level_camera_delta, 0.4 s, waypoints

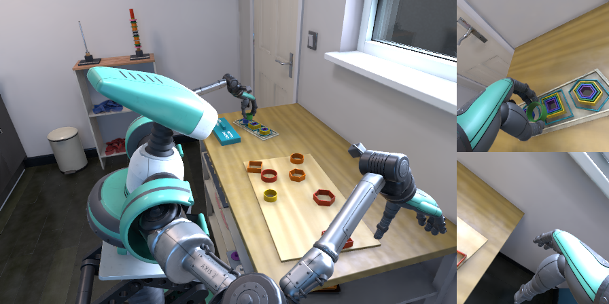R 359 502 505, 0 100 0, 97 0 25, 96, tips 15 -12 123, 21 106 124, 4 106 125, -13 107 122, -28 104 102. L 75 621 1459, 0 100 -2, -73 -1 -68, 36, tips 15 -20 124, 24 -71 126, 6 -71 125, -10 -40 64, -22 -39 58. Base. Camera 696, -2 50 87, 100 5 0

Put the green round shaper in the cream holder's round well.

R500500500 L486511552501498500496t500498500i500501500m500502500r500500500l500500500 B500500500
